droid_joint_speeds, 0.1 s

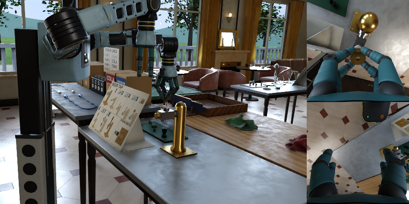R joints 122 75 -97 120 -71 106 137, 372 -301 419, 0 0 -100, 0 100 0, 112, tips 19 -66 131, 19 66 131, -19 66 131, -19 -66 131. L joints 95 11 -96 82 -85 86 31, 474 -19 280, 1 1 -100, 76 -65 0, 10, tips 19 13 130, 19 -13 130, -19 -13 130, -19 13 130. Torso joints 810. Base. Camera 364 -1348 544, 4 98 -22, 100 -3 4

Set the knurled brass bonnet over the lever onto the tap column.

[0.00, 0.00, 0.00, 0.00, 0.00, 0.00, 0.00, 0.00, 0.000, 0.000, 0.000, 0.000, 0.000, 0.000, 0.000, 0.000, 0.000, 0.000, 0.000, 0.000, -0.10, -0.01, -0.07, -0.02, -0.08, -0.10, 0.00, 1.00, 0.000, 0.000, 0.000, 0.000, 0.000, 0.000, 0.000, 0.000, 0.000, 0.000, 0.000, 0.000, 0.000, 0.000, 0.000, 0.00]
